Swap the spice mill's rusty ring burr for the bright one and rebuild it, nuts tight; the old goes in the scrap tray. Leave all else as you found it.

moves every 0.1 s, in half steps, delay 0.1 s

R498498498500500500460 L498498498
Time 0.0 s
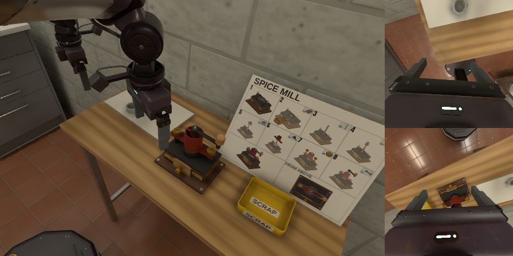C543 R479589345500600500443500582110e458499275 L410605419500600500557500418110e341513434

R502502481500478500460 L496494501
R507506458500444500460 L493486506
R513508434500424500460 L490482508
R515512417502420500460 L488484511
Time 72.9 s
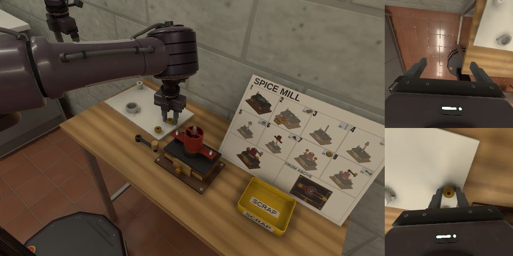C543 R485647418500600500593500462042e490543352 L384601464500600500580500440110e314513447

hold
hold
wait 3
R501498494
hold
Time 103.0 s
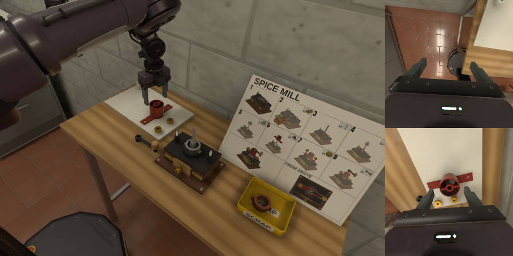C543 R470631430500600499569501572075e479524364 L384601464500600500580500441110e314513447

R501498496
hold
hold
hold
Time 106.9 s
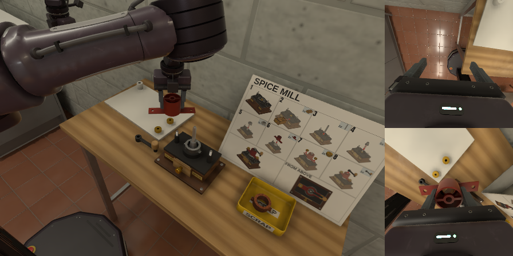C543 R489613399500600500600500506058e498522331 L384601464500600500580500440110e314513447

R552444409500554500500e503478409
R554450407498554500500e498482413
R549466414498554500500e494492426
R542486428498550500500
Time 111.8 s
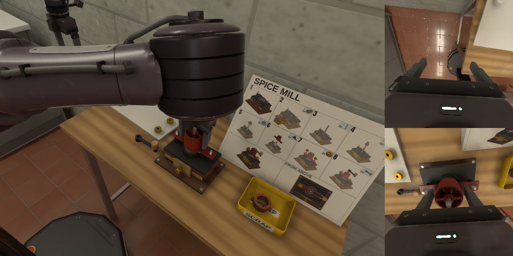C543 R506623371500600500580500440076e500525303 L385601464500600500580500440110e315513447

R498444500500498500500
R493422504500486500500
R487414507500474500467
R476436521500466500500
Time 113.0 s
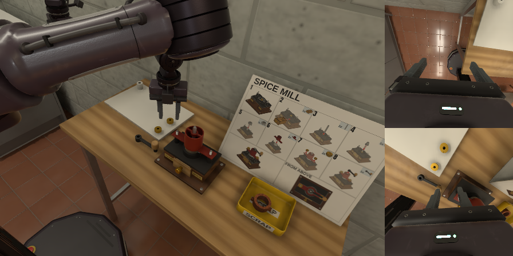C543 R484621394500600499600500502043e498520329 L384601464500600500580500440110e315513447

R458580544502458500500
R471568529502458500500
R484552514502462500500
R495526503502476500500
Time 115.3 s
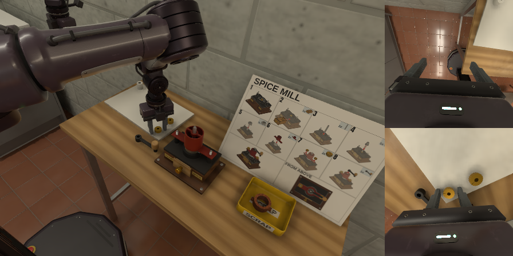C543 R474648405500600500590500544028e492532348 L384601464500600500580500440110e314513447

hold
R502498498500500500500
hold
hold
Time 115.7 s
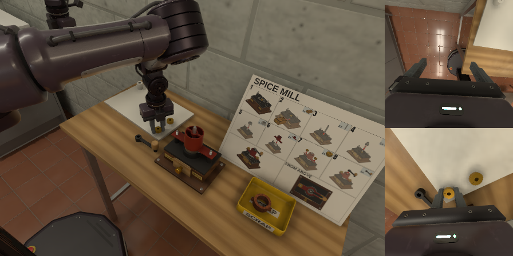C543 R475648405500600500590500544026e493532348 L384601464500600500580500440110e314513447

hold
R501466494500474500500e507496486
R506434489500450500500e511474473
R520414471500442500500
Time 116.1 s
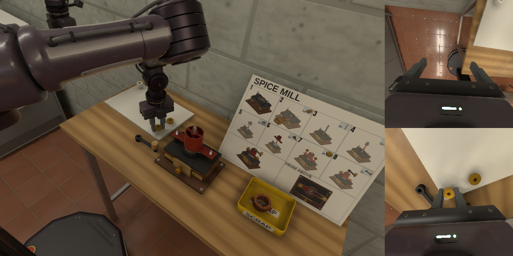C543 R475642404500600500583500556026e493532346 L384601464500600500580500440110e315513447

R535406452500440500500
R547408435500440500500e519458414
R556422425498442500500e517474406
R556446427498442500500e509478416
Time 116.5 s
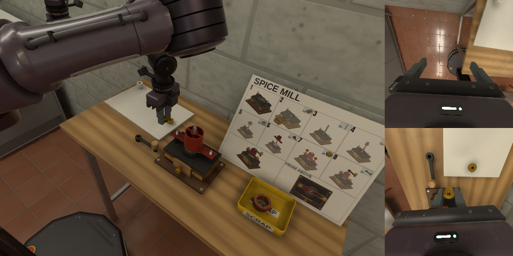C543 R485621391500600501545499589026e498519325 L384601464500600500580500440110e314513447

R551472434498440500500
R533502454498440500500
R516524478500446500500e506520489
R507520492500468498500e506522501
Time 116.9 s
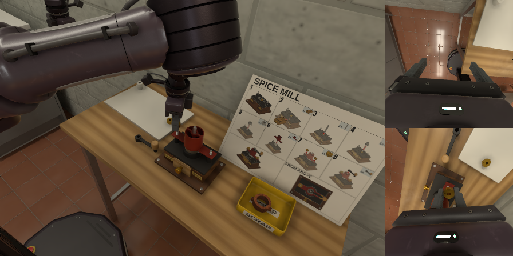C543 R493621381499600501502499600026e499519314 L385601464500600500580500440110e315513447

R499506496500490498500
R498498498
R498498498500500500500
hold
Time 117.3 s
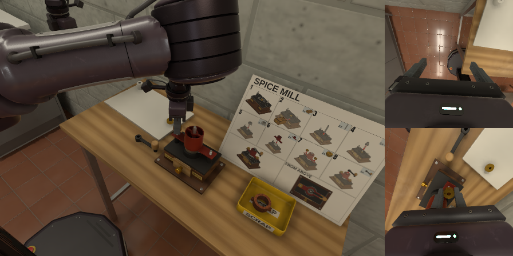C543 R493622381500600500497500600026e500520314 L384601464500600500580500440110e315513447

hold
R500502498
R498504498
hold
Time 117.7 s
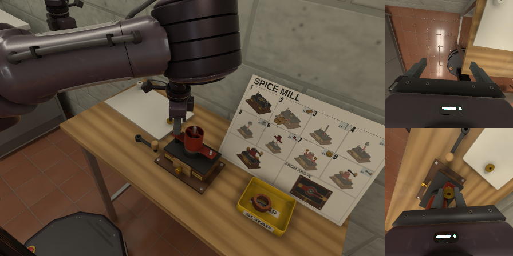C543 R493622381500600500497500600026e500520314 L385601464500600500580500440110e315513447

R498502498
R499504496
R499504496
hold
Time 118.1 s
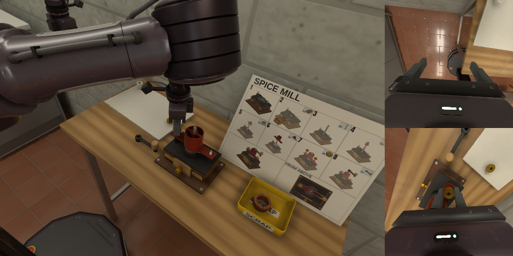C543 R493623381500600500497500600026e500521315 L384601464500600500580500440110e315513447

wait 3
R498498498
hold
hold
R498506498
R498510498500508500500
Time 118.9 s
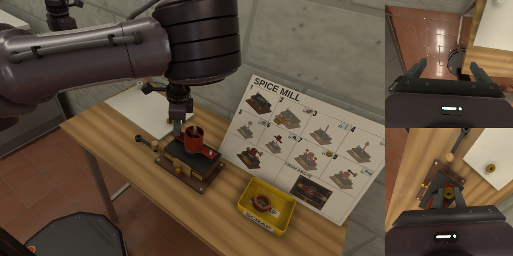C543 R493623381500600500497500600026e500521315 L385601464500600500580500440110e315513447

R498506498500548500500
R498502498500592500500
R498500498500612500500
R498500498500616500500e502514502
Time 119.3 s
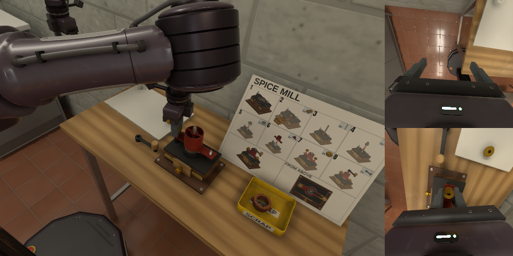C543 R493625381500600500543500590026e500523315 L385601464500600500580500440110e315513447

R498500498500616500500
R498500498500616500500
R498502498500616500500e502512502
R497502497500616500500
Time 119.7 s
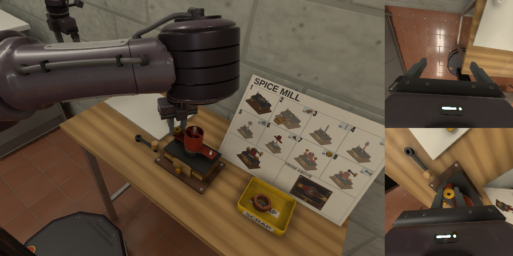C543 R493625381500600500597500523026e501527314 L385601464500600500580500440110e315513447

R497502497500616500500
R497502497500616500500
R497500497500616500500e501508504
R497500497500616500500
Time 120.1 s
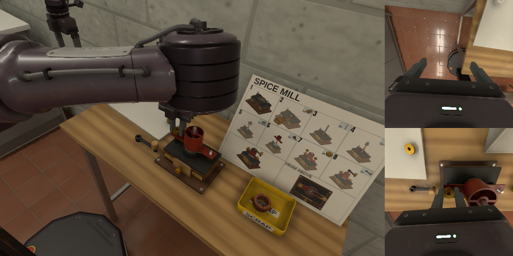C543 R493625381500600500579500438026e501530313 L385601464500600500580500440110e315513447

R497500497500616500500
R497500497500614500500
R497500497500614500500e501502504
R497500497500616500500e500490508
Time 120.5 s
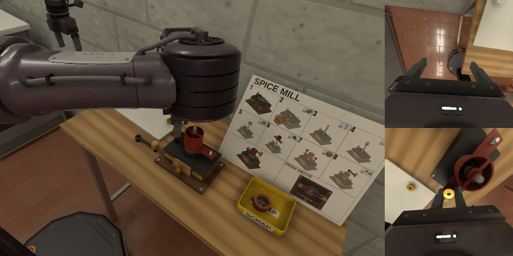C543 R494625381500600500491500400026e502532312 L385601464500600500580500440110e315513447

R497500497500616500500
R497500497500616500500
R497500497500616500500e499498506
R497500497500614500500e499488506
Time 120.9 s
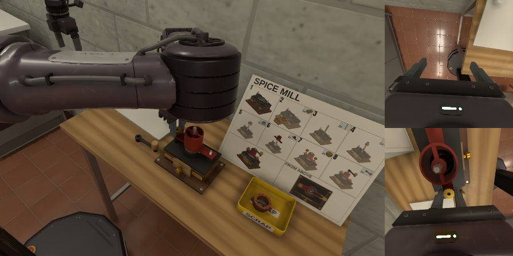C543 R493625381500600500423500436026e502533312 L385601464500600500580500440110e315513447

R495500497500616500500
R495500497500616500500
R495500497500616500500e500496508
R495500497500616500500
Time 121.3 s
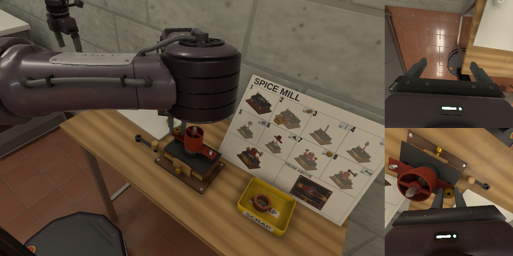C543 R493625381500600500402500520026e502533312 L385601464500600500580500440110e315514447

R498502498500614500500e501500504
R498502498500606500510
R498502498500566500509
hold
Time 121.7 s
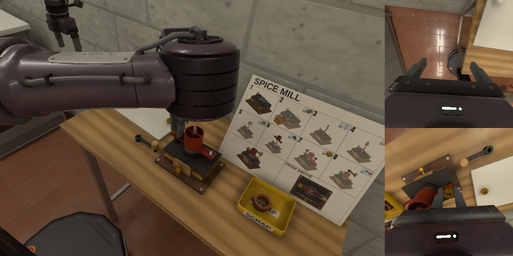C543 R493625381500600500449500586026e501533312 L384601464500600500580500440110e315514447

R497502497500504500500
hold
hold
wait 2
R500496500500450500500
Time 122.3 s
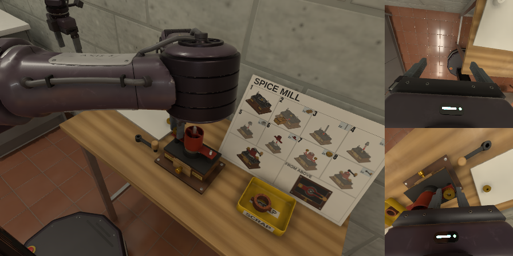C543 R493625381500600500451500587035e502533312 L384601464500600500580500440110e315514447

R500494500500400500500e500488508
R500496500500384500500
R498498498500384500500
R498500498500384500500e499486506
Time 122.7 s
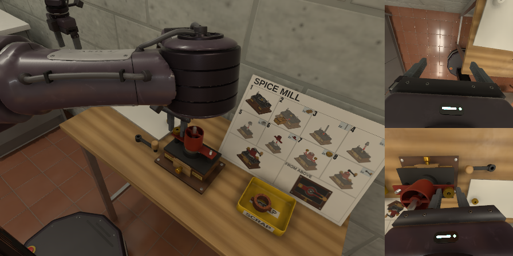C543 R493625381500600500410500543035e501531312 L385601464500600500580500440110e315513447

R498498498502384500500
R500498498500384500500
R500498498500384500500e498486511
R500498498500384500500
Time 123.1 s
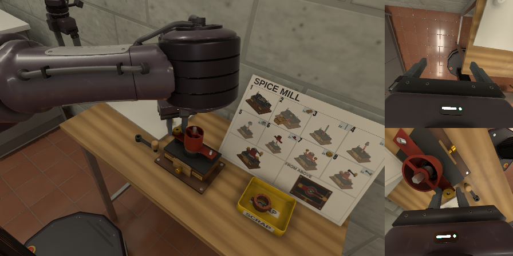C543 R493625381500600500410500457035e501529313 L384601464500600500580500440110e315514447

R498498498500384498500
R498500498502384498500e498486509
R500498498500384500500
R500498498500384500500
